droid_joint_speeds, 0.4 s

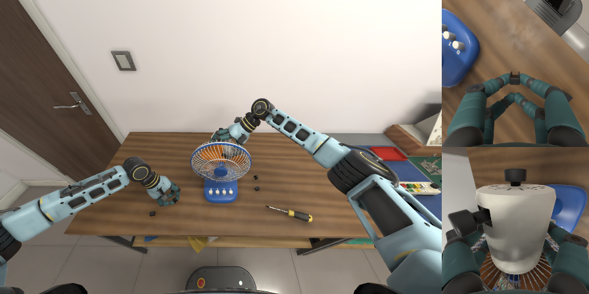R joints 69 24 -68 68 -76 76 -56, 539 -3 232, -14 65 -75, 0 -76 -65, 81, tips 19 -48 131, 19 49 131, -19 49 132, -19 -48 131. L joints 37 60 -61 109 74 -68 -7, 405 207 73, 0 -30 -95, -67 71 -22, 7, tips 19 11 130, 19 -12 130, -19 -6 130, -19 3 131. Torso joints 781. Base. Head 0 47. Camera 133 1 681, 68 0 -73, 0 -100 0

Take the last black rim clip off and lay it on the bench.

[0.00, 0.00, 0.00, 0.00, 0.00, 0.00, 0.00, 0.41, 0.000, 0.000, 0.000, 0.000, 0.000, 0.000, 0.000, 0.000, 0.000, 0.000, 0.000, 0.000, -0.01, -0.10, -0.31, -0.01, -0.57, -0.16, -0.35, 1.00, 0.000, 0.001, 0.005, 0.000, 0.002, -0.002, 0.000, 0.000, 0.000, 0.000, 0.000, 0.000, 0.000, 0.000, 0.000, 0.000, 0.00, 0.00]
